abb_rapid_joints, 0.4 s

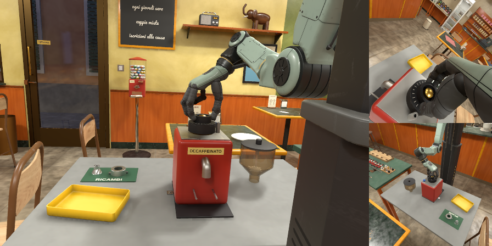R joints -17 14 96 39 -107 -79, 471 248 278, 0 1 -100, -33 95 1, 50, tips 20 21 149, 31 90 150, 8 90 149, -13 52 67. Torso joints 835. Camera -325 216 418, 97 11 -21, 12 -99 5
MoveAbsJ [-16.9,14.0,96.4,39.3,-107.0,-79.2], vmax, fine, tool0;
g_MoveTo 50.4;
Set_thumb [19.6,20.6,148.6];
Set_index [31.0,89.9,149.9];
Set_middle [8.1,90.2,149.5];
Set_ring [-13.4,52.0,67.1];
Set_torso [834.8];

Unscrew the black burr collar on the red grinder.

MoveAbsJ [-16.8,12.7,98.3,38.4,-105.1,-75.4], vmax, fine, tool0;
g_MoveTo 53.3;
Set_thumb [19.6,19.6,148.6];
Set_index [31.0,90.8,149.9];
Set_middle [8.0,92.2,150.1];
Set_ring [-13.4,52.1,67.1];
